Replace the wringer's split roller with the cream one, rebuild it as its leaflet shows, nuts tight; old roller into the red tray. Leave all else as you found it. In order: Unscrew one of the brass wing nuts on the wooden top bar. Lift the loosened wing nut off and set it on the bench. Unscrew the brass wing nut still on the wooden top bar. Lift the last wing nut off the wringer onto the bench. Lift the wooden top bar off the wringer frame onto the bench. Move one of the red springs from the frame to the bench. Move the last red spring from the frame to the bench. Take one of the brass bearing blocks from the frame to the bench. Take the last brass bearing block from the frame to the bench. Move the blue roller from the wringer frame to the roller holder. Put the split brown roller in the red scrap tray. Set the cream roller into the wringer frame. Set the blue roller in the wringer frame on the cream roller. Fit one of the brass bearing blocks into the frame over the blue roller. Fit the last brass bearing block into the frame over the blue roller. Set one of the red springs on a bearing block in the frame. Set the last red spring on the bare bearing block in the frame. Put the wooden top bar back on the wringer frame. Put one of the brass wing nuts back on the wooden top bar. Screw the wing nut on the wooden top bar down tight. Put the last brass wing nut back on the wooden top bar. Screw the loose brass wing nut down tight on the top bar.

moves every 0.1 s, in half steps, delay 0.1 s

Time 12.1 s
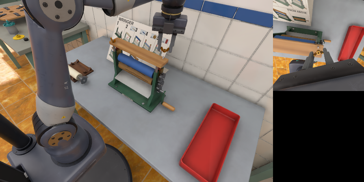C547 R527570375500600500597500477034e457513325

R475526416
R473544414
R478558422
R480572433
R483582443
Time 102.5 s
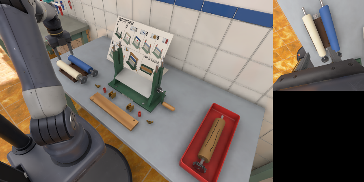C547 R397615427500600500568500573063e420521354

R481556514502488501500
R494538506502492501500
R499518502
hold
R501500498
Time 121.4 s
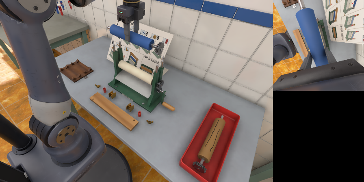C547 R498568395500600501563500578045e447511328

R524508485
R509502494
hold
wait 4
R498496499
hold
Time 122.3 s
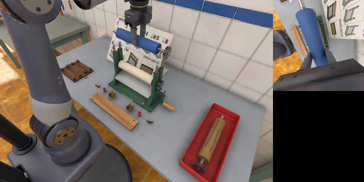C547 R501570393500600500563500578045e448512328

hold
hold
R498512499
R498534499
R499560497
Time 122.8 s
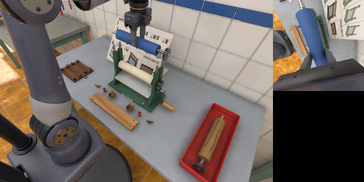C547 R501575394500600500563500578045e448512328

R499576497
R499572497
R498556499
R499546497
R499538497
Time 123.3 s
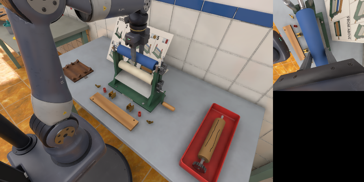C547 R501594394500600500563500578045e450512330

R501536498
R500534500
R499524497
R499512497
R499502497
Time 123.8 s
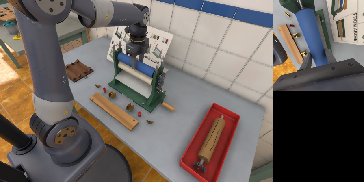C547 R501602394500600500563500578045e452513332

hold
hold
R499494497
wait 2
R500494500
R500498500500500500511
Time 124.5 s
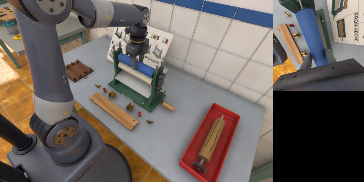C547 R501602394500600500563500578045e452513332

hold
R499500497
hold
R499494497
R498476499
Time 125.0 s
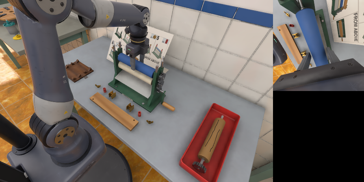C547 R501602394500600500563500578056e452513332

R498456499500502500500
R499436497500508500500
R498430489500518500500
R494438477500528500500
R491452463500534500500
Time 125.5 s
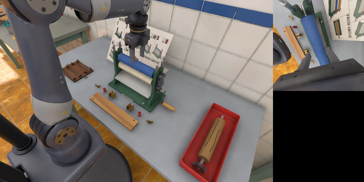C547 R501588392500600500570500571056e448511327

R489466449500536500500
R485476439500538500500
R485488437500538500500
R485500437499538502500
R485514439499538502500
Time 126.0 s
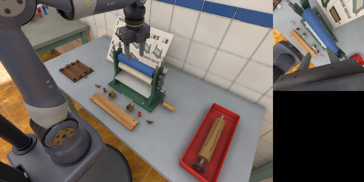C547 R497581377500600500591499542056e439509316

R486528445500538500500
R490542454500538500500
R493552464500538500500
R495558472500536500500
R496560478500536500500
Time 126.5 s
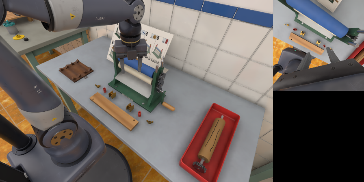C547 R494592365500600500600500507056e434509311

R495562482500538500500
R497566486500538500500
R498564489500538500500
R498566492500538500500
R499564494500538500500
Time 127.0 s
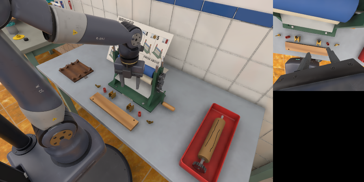C547 R493610361500600500596500471056e438509314

R499564494500538500500
R499562494500536500500
R499556497500532500500
R500546500500526500500
R500534500501520498500
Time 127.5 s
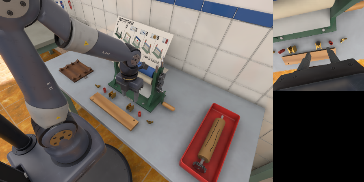C547 R493627360500600500581500442056e447510321

hold
hold
hold
hold
hold
hold
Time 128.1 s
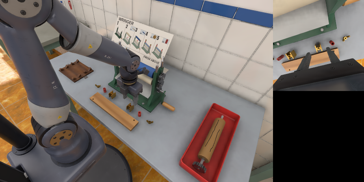C547 R493630360501600500577500437056e448510322

R501500498
hold
R500500500
R500500500
hold
R500500500500500500482
R498512499
R498526496
R498538496
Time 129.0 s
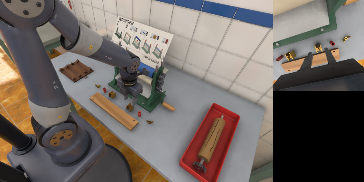C547 R493632360501600500577500437038e450511323

R500542500
R500536500
R500526500
R501514498
hold
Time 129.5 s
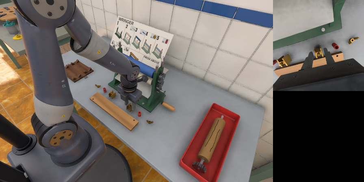C547 R493641360501600500577500437038e456513328

hold
R498498499
R498498499502500501463
hold
hold
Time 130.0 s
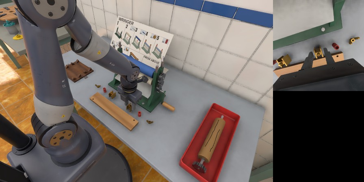C547 R493641360500600501577500437029e456513328

R500500500
hold
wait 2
R500484500
R500464500
R501440498
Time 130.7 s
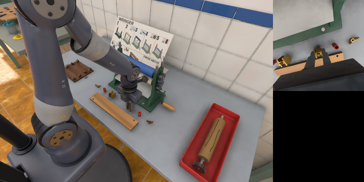C547 R493639360500600501577500437024e453512326

R503420499
R504406501
R506398502
R509394504
R513394506
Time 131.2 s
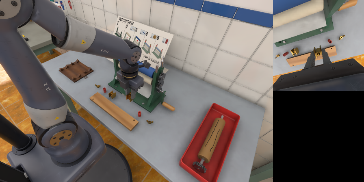C547 R494615360500600501577500437024e439509314

R517396507
R523394508
R530396513
R538400516
R547408520
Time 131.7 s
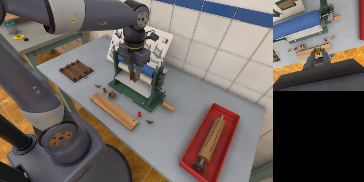C547 R500586363500600501577500437024e436509312

R557416526
R568430531498500499500
R578446535
R574466533500500500500
R564484526
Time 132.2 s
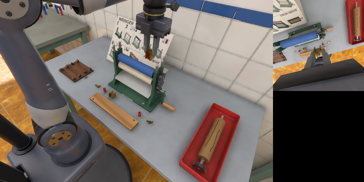C547 R517566371500600500577500437024e451511322

R541508518
R519532508
R504560501
R501580498
R500572500
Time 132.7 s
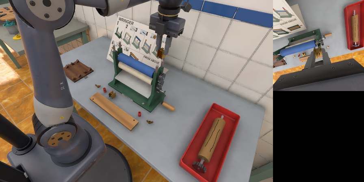C547 R525575374500600500577500437024e456513326

R498552499
R498528499
hold
hold
hold
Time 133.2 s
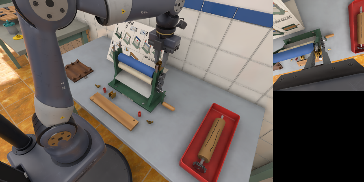C547 R525585375500600500577500437024e457513326

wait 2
R501500498
R501502498
R499506497
R498508499
R498510499
R498510499
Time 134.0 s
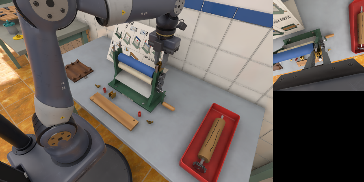C547 R525587375500600500577500437024e457513326

R498508499
R500508500
R501510498
R501510498
R500508500
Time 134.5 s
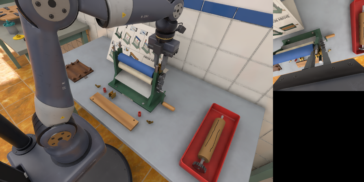C547 R525590374500600500577500437024e458513327

R498508499
R498510499
R500510500
R501508498
R501508498
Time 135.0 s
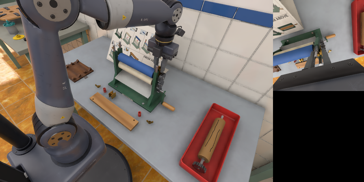C547 R525593375500600500577500437024e458514327

hold
R500504500
hold
hold
R500498500
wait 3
R500500500500500500514
hold
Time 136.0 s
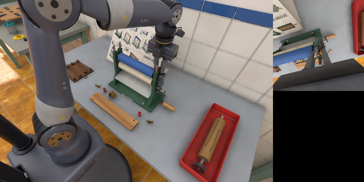C547 R525593374500600500577500437024e458514327

hold
hold
R499496497
R499480497
R498458499
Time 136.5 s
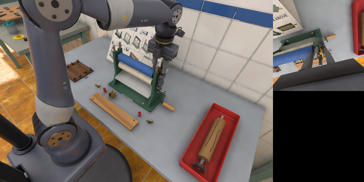C547 R525593374500600500577500437038e458514327

R498430499
R498412499
R498416499
R491438499
R466468504
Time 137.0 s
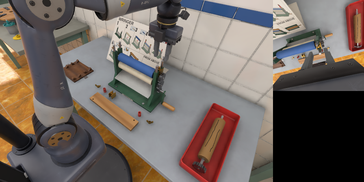C547 R525573375500600500577500437038e455513325

R438494506
R414508510
R401514511
R397524510
R398534511
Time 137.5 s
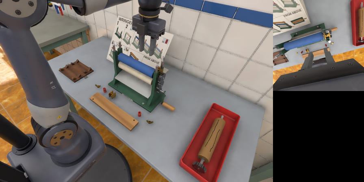C547 R504574377501600500577499437038e441509318

R406544511
R410556509
R420568509
R430578508
R441590506
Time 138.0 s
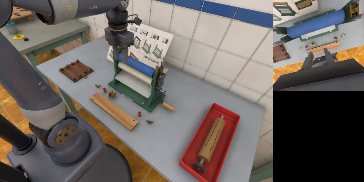C547 R480589380501600500577499437038e435509312

R453594505
R463600504
R472602503
R482600502502500501500
R490588501
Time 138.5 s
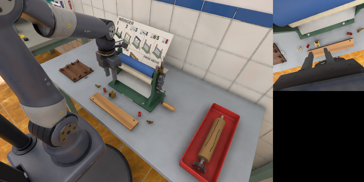C547 R469616381500600499577499437038e439509320

R496568499
R498548499
R498524499
R500506500
hold
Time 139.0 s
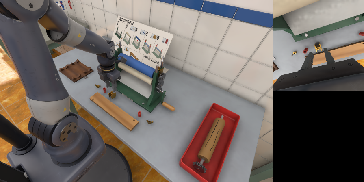C547 R467630381500600500577500437038e442511328

hold
R501514498
R498530499
R498540499
R501542498
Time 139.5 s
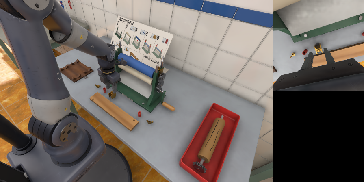C547 R467636381500600500577500437038e444512332

R501534498
R500522500
R500510500
hold
hold
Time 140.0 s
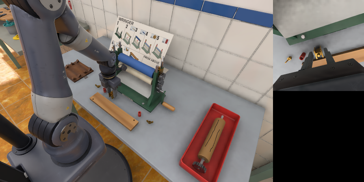C547 R467641381500600500577500437038e447514337

R499500497500500500462
hold
hold
hold
hold
hold
